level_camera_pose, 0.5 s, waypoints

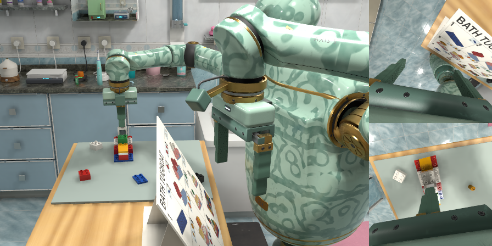R -212 505 1349, 1 100 3, 99 -1 14, 0. L 88 304 601, 1 100 0, -39 0 92, 110. Base. Camera 619, 0 35 94, 100 0 0
R447626587501600503599499514000 L522576400501600500461500592110 B500500500

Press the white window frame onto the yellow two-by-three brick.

R447631587501600503599498514000
